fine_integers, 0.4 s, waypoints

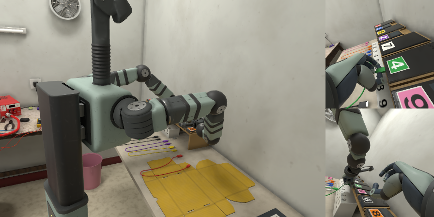R 561 -2 217, 24 83 -50, 54 31 78, 13, tips 14 21 91, 14 58 91, 5 36 62, -8 34 56. L 645 217 102, 49 -3 -87, -1 -100 2, 0, tips 9 -32 88, 15 -48 92, 6 -37 53, -8 -37 47. Base. Camera -311 -718 647, 65 68 -33, 74 -67 8
56107,-248,21673,-9453,-24770,-15276,1324,1445,2107,9077,1419,5756,9126,541,3626,6201,-847,3401,5555,64505,21682,10202,30145,-81,7834,0,901,-3199,8802,1548,-4844,9150,562,-3747,5328,-844,-3665,4723,0,0,0

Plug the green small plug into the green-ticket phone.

56215,-290,21599,-9461,-24758,-15264,1321,1461,2068,9062,1397,5746,9126,540,3620,6203,-849,3400,5565,65254,21387,10305,30362,165,8126,41,1616,-4826,7878,1939,-2970,7869,562,-3697,5390,-841,-3666,4709,15,-2,-3
